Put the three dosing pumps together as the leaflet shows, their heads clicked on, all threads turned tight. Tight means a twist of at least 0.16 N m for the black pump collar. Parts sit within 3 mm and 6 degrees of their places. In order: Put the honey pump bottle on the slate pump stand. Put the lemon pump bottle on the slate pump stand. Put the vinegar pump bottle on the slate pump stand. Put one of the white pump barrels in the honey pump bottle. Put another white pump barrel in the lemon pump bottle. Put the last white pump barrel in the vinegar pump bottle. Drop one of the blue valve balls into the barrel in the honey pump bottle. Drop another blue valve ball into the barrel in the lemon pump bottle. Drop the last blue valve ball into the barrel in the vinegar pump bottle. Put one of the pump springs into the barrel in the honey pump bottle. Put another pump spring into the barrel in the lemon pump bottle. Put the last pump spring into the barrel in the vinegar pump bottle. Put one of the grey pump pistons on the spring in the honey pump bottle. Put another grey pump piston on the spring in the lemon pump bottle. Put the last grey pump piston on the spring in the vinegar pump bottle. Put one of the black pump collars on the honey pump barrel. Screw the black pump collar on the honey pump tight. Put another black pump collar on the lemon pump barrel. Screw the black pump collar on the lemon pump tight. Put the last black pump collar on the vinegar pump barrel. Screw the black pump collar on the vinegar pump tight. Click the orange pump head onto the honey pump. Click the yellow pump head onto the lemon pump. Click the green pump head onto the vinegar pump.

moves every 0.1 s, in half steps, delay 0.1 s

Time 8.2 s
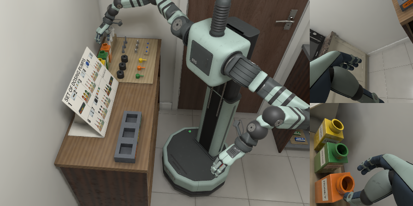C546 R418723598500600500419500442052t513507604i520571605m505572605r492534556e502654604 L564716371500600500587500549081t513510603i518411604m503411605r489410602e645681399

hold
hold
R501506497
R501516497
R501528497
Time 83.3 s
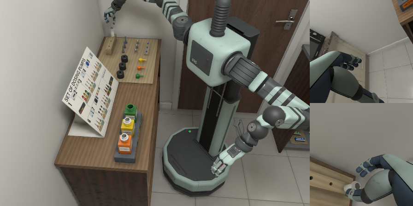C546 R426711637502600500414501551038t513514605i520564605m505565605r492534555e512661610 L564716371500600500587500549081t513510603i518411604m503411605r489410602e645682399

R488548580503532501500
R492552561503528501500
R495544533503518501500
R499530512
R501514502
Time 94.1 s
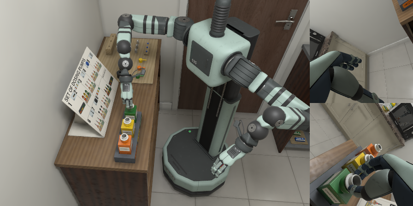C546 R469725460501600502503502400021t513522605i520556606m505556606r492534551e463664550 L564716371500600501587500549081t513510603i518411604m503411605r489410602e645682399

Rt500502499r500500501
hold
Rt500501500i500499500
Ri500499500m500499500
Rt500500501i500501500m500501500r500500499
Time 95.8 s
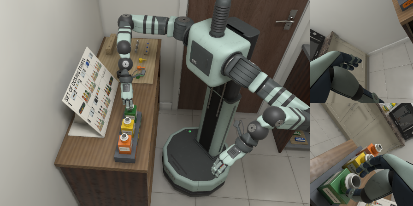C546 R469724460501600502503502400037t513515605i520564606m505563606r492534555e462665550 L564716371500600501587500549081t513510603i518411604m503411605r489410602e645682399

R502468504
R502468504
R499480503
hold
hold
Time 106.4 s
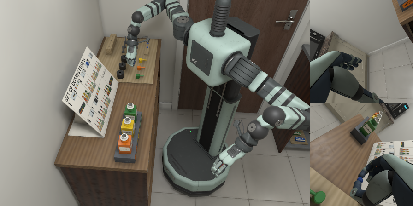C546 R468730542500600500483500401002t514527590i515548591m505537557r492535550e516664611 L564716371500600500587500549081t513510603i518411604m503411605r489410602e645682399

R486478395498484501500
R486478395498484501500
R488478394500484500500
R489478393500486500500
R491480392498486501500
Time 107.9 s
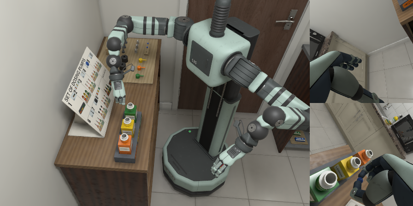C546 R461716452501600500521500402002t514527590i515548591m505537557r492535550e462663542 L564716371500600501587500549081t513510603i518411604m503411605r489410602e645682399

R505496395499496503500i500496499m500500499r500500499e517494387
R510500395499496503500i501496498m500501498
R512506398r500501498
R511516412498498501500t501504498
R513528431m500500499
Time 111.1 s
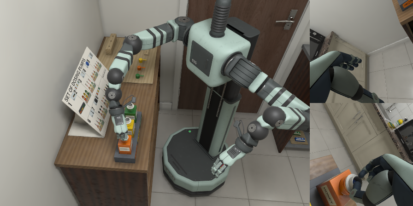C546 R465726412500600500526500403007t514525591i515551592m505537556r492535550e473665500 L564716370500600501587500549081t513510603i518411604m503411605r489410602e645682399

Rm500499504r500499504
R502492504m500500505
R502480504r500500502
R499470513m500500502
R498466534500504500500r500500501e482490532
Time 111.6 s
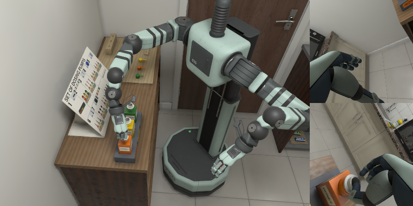C546 R465724412500600500526500403010t514524591i514555592m505537561r492534554e473664500 L564716370500600501587500549081t513510603i518411604m503411605r489410602e645682399

R495468562500508500500e469496562
R492476589500508500500e461502590
R492482604500508500500i500501500e464504601 Le499492498
R494488608502508499500e473504602
R495494607501506497500e482504602
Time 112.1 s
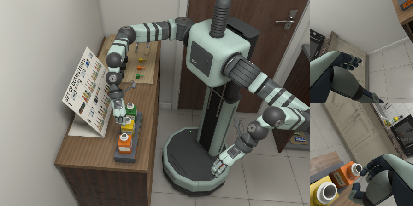C546 R463717430500600500519500402010t514524591i514555592m505536562r492534555e464663521 L564716371500600501587500549081t513510603i518411604m503411605r489410602e645682399

R498498608499506498500e492512604
R498498608500508500500t500499500
R498504608502508499500
R500504607502508499500
R500506607500508500500
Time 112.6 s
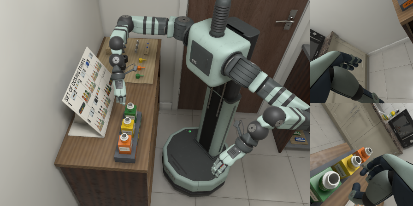C546 R462717460500600500512500401011t514523591i514556592m505536562r492534555e462664550 L564716371500600501587500549081t513510603i518411604m503411605r489410602e645682399

R502506607499508498500
R504508608499508498500
R504510608500508500500
R504512608502508499500
R506512607502510499500i500501500
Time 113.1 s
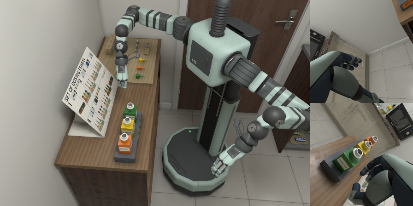C546 R462719489500600499504499400011t514523591i514556592m505536562r492534555e473665579 L564716371500600501587500549081t513510603i518411604m503411605r489410602e645682399

R507512604500510500500
R508514606500510500500
R511514607500510500500
R512514606500512500500t500499500e592496560
R512516604502512499500e588490546
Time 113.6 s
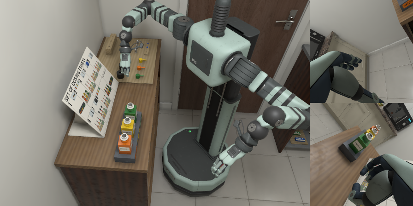C546 R463723518500600499494499400011t514523591i514557592m505536562r492534555e494666601 L564716371500600501587500549081t513510603i518411604m503411605r489410602e645681399

R512518604502512499500
R513518604500514500500i500500499
R516516605500514500500i500501499
R519518606502514499500
R518520604502516499500
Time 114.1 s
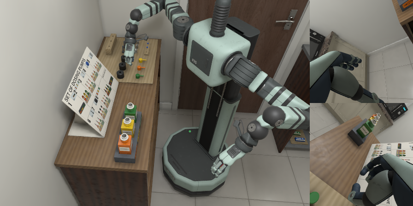C546 R466727547500600499482499402012t514522591i514557591m505536562r492534555e520664612 L564716371500600501587500549081t513510603i518411604m503411605r489410602e645681399

R520520603500516500500
R522520602500516500500
R522520602500518500500
R522522602502520499500
R523522601502520499500
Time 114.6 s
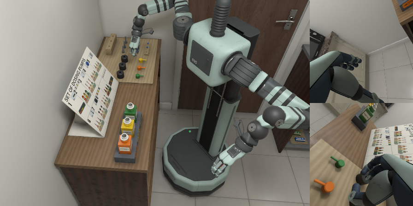C546 R471733576500600499466499406013t514522591i514558591m505536562r492534555e538661614 L564716371500600501587500549081t513510603i518411604m503411605r489410602e645681399

R523524601500520500500
R525524600500520500500
R527524600502522499500
R527526600502524499500
R529528599503524501500
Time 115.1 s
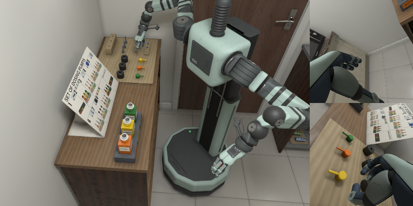C546 R478740604500600499448500414013t514522591i514558591m505536562r492534555e545660613 L564716371500600501587500549081t513510603i518411604m503411605r489410602e645681399

R528530597501526502500
R527534589500526500500
R525536574502522499500
R518536551502518499500
R508532523
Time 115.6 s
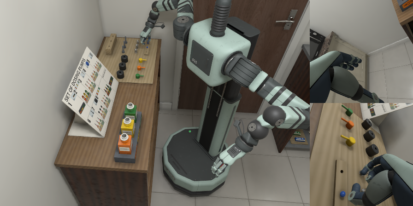C546 R485749629500600500430500429013t514522591i514558591m505536562r492534555e545664613 L564716371500600500587500549081t513510603i518411604m503411605r489410602e645681399

R501522506
R500510500502502499500
hold
R502498499500500500500
R500498500
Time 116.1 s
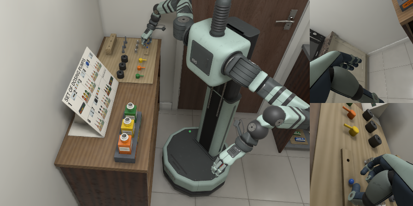C546 R486754632500600500426500432013t514522591i514558591m505536562r492534555e544667613 L564716371500600500587500549081t513510603i518411604m503411605r489410602e645681399

hold
R499506498
R499518498
R500528500
R500528500
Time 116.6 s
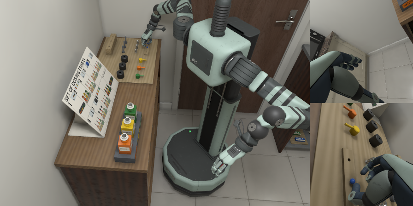C546 R486756632500600500427500432013t514522591i514558591m505536562r492534555e543668614 L564716371500600500587500549081t513510603i518411604m503411605r489410602e645681399

R500520500
R500510500
hold
hold
Rt501503500i500497501
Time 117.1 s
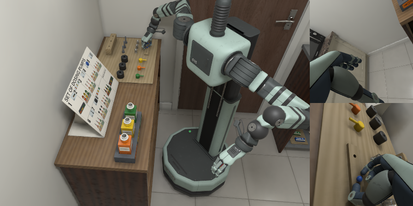C546 R486760632500600500427500432013t514522591i514557591m505536562r492534555e541671614 L564716371500600500587500549081t513510603i518411604m503411605r489410602e645681399

Rt500505500i500496501
Ri500496501
R502500499t500503500i501495500
Ri501495500
Ri501495500
Rt500501500i500496500
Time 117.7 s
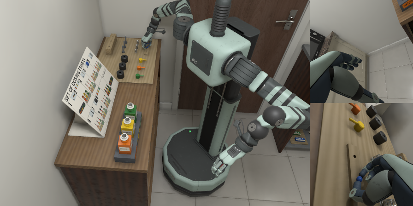C546 R486760632500600500427500432005t514527591i515551592m505536562r492534555e541671613 L564716371500600500587500549081t513510603i518411604m503411605r489410602e645681399

Rt500502500i499500500
Rt500499499i500499499
Rt501501498i501497498m500500499r500500499
R500498500t501502498i501495498m500500497r500500497
R500494500
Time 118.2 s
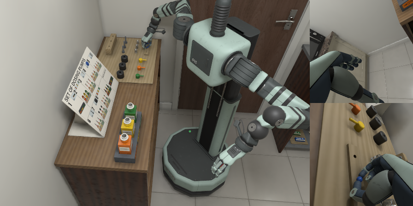C546 R486760632500600500427500432004t514527590i515549591m506536562r492534555e541671613 L564716371500600500587500549081t513510603i518411604m503411605r489410602e645681399

R500490500t500503499m500500497
R499486498t500504499m500500497r500500498
R499484498r500500498e506498499
R500484500m500500497r500500498
R500486500
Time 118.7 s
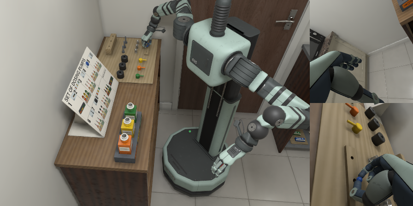C546 R486757632500600500427500432003t515527590i516548591m506537557r492534551e542670613 L564716371500600500587500549081t513510603i518411604m503411605r489410602e645682399

R501488497i500496499r500501498
R501490497m500501499
R500494500
hold
hold
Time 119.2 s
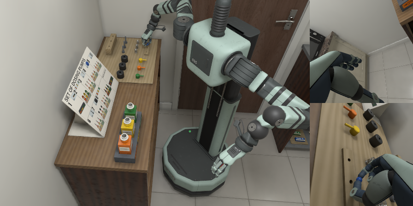C546 R486755632500600500427500432003t515527590i515547592m506537555r492535549e543669613 L564716371500600500587500549081t513510603i518411604m503411605r489410602e645682399

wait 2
R499500498
R500500496
R500500496
hold
R499500498
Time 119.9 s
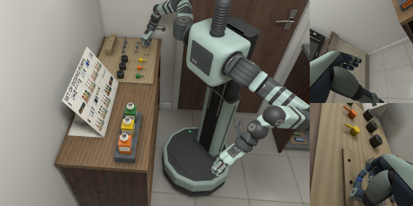C546 R486755632500600500427500432003t515527590i515547592m506537554r492535549e544669613 L564716371500600500587500549081t513510603i518411604m503411605r489410602e645682399

hold
R499496498
R498482496500498500500
R496470486500494500500
R486460458500486500500
R474456428500480500500
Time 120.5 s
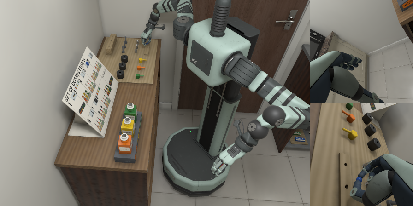C546 R485750629500600500429500430003t515527590i515547592m506537554r492535549e544666613 L564716371500600500587500549081t513510603i518411604m503411605r489410602e645682399

R470462408500476500500
R469468400500476500500e504490500
R468472398498476501500e496496502
R470474398498478501500e489500500
R471476397500478500500e484502503
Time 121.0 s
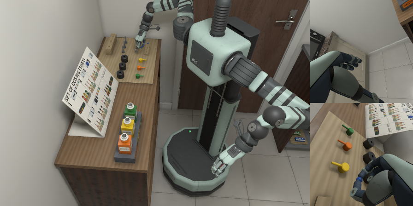C546 R477741603500600500447500415003t515527590i515547592m506537554r492535549e545661613 L564716371500600500587500549081t513510603i518411604m503411605r489410602e645681399

R473476396500478500500
R474476393498480501500
R476476392498480501500
R477478394498482501500
R479478395499482498500
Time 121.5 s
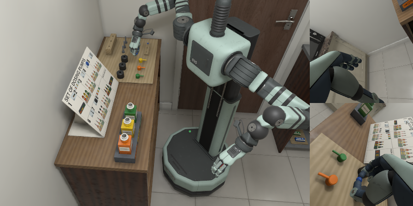C546 R470735574500600500464500407003t515527590i515547592m506537554r492535549e538662614 L564716371500600500587500549081t513510603i518411604m503411605r489410602e645682399

R481478394499482498500
R480478393498484501500t500504499i501496497r500501499
R482478392498484501500
R485480393500484500500
R486480395500486500500
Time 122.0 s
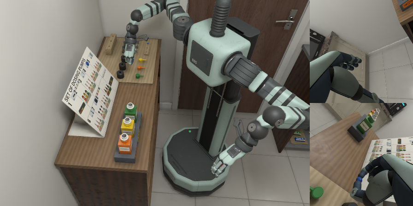C546 R465729544500600500480500402003t514527590i516547591m506537554r492536548e519665612 L564716371500600500587500549081t513510603i518411604m503411605r489410602e645682399

R488478394498488501500
R491478392498486501500
R493480391500486500500
R493480391500488500500
R494480393498490501500
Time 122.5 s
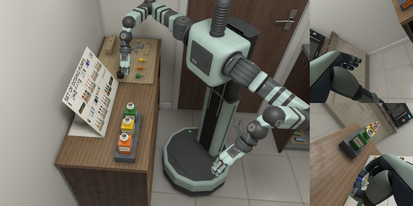C546 R462723514500600500493500400003t514527591i516547591m506537554r492536548e493667600 L564716371500600500587500549081t513510603i518411604m503411605r489410602e645682399

R497482394498490501500
R500482393500490500500
R500482393501490502500
R502484392499490503500
R505484393498492501500e453496400
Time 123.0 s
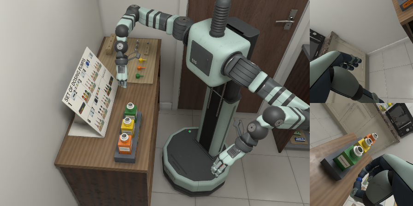C546 R461719484500600501503501400003t514527591i516547591m506537554r492536548e472665577 L564716371500600501587500549081t513510603i518411604m503411605r489410602e645682399

R505486393498492501500e461498397
R509490393500492500500e468498394
R512492394498494501500
R512496394498494501500
R512502398498494501500
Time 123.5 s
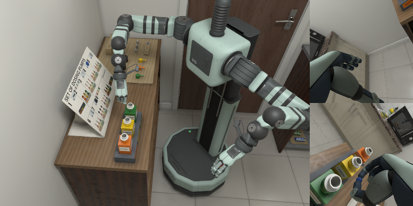C546 R464716454500600500510500400003t514527591i516547591m506537554r492536548e462663548 L564716371500600501587500549081t513510603i518411604m503411605r489410602e645681399

R514514415500494500500
R513522437
R508526468499498503500
R501524493e500520489
R500514504
